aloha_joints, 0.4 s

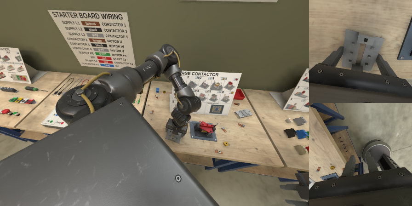R joints 109 37 -123 119 -64 4 -138, 460 -270 152, 0 0 -100, -81 -59 0, 30. L joints 85 23 -122 124 -63 -22 37, 365 184 12, 1 0 -100, 50 -86 0, 91. Torso joints 823. Base. Head 51 51. Camera 98 59 653, 39 48 -78, 78 -63 0
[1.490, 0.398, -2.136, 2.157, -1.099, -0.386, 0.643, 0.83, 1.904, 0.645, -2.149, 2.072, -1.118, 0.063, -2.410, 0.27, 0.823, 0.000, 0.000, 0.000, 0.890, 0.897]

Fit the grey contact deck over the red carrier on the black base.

[1.517, 0.399, -2.126, 2.185, -1.115, -0.367, 0.670, 0.78, 1.905, 0.645, -2.149, 2.073, -1.118, 0.062, -2.410, 0.27, 0.823, 0.000, 0.000, 0.000, 0.889, 0.898]
